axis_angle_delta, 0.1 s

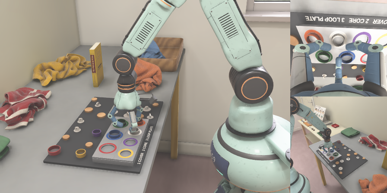R 365 -105 52, 0 0 -100, 78 63 0, 41, tips 0 -28 132, 25 14 133, -24 14 133. Base. Camera 484 840 633, -17 -88 -44, -98 20 -3

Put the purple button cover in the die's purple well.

position: 3.8 -1.4 0.4; gripper: 4.0; thumb: 0.0 0.0 0.1; index: 0.0 0.0 0.0; middle: 0.0 0.0 0.0
base: 0.0 0.0 0.0
